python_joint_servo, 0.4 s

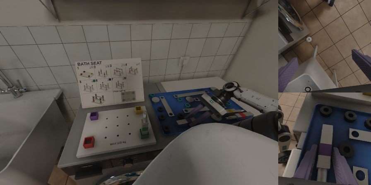R joints 114 130 -119 87 -63 85 -100, 199 -538 26, 36 57 -74, 84 -55 -1, 36. L joints 117 52 -90 107 -67 105 -93, 400 239 286, 0 0 -100, -48 88 0, 128. Torso joints 388. Base. Head -46 37. Camera 131 -62 521, 56 -57 -60, -72 -70 0
right.servo_j([1.992, 2.271, -2.079, 1.520, -1.095, 1.491, -1.751])
right.gripper.move(0.036)
left.servo_j([2.045, 0.912, -1.566, 1.870, -1.170, 1.839, -1.624])
left.gripper.move(0.128)
torso.move(0.388)
base.move(0.000, 0.000, 0.000)
head.move(-0.799, 0.648)

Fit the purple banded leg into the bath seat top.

right.servo_j([1.993, 2.271, -2.084, 1.520, -1.097, 1.486, -1.754])
